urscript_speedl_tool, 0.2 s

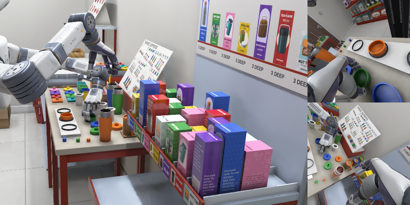R -189 307 1336, 0 100 0, 59 0 81, 96, tips 15 -12 123, 21 106 124, 4 106 125, -13 107 122, -28 104 102. L -283 596 1659, 0 100 0, 20 0 98, 53, tips 15 -12 124, 24 -80 125, 6 -80 125, -10 -40 65, -21 -39 58. Base. Camera 1471, 1 29 96, 100 -5 0

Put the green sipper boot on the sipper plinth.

speedl(in_tool([0.000, 0.000, 0.000, 0.00, 0.00, 0.00]), a=5) # right
rq_move(0) # right
set_thumb([0.000, 0.000, 0.000]) # right
set_index([0.000, 0.000, 0.000]) # right
set_middle([0.000, 0.000, 0.000]) # right
set_ring([0.000, 0.000, 0.000]) # right
set_little([0.000, 0.000, 0.000]) # right
speedl(in_tool([0.000, 0.000, -0.018, 0.00, 0.00, -0.04]), a=5) # left
rq_move(156) # left
set_thumb([0.002, -0.020, -0.003]) # left
set_index([-0.003, 0.018, -0.002]) # left
set_middle([0.002, 0.014, -0.002]) # left
set_ring([0.000, 0.000, -0.008]) # left
set_little([0.005, 0.000, -0.007]) # left
set_base([0.000, 0.000, 0.00])
